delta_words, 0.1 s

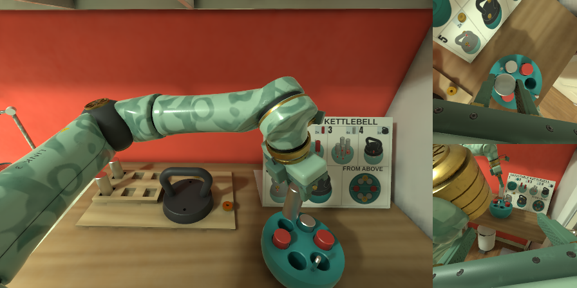R 322 219 -218, -23 19 96, 89 -35 28, 110. L 173 284 287, 39 90 18, 41 0 -91, 35. Base. Head 22 31. Camera 501, 0 52 86, 100 0 0

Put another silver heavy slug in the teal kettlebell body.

R left 1 L down 24 tipaway 0 close 7
